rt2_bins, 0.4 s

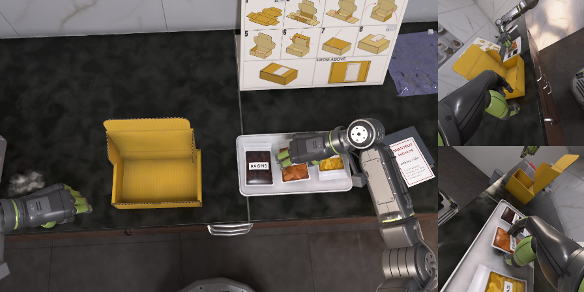R 517 -263 871, 1 9 -100, 8 99 9, 44, tips 16 19 123, 24 77 125, 7 79 125, -10 42 57, -22 41 52. L 425 275 968, 7 -20 -98, -27 94 -21, 18, tips 15 -24 124, 15 -69 125, 7 -44 74, -10 -40 67, -22 -39 59. Base. Camera 253 -22 1842, 33 -4 -94, -11 -99 1

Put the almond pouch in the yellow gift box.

0 128 128 129 134 126 128 190 128 129 128 127 126 127 127 126 128 128 129 128 128 128 128 128 128 128 128 128 128 207 128 128 128 128 128 128 128 128 128 128 128 128 128 128 128 128 128 128
